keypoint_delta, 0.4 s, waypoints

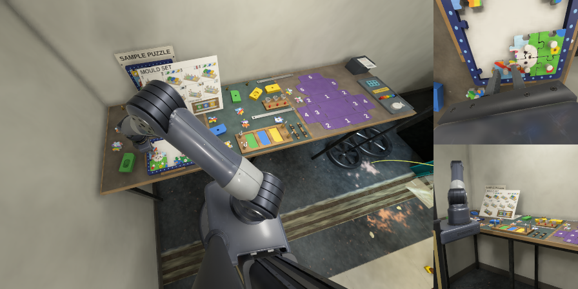R -343 699 333, 1 100 0, 43 0 -90, 26. Base. Camera 732, 0 88 47, 100 0 0

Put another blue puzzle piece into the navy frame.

R501492500500500499500500499
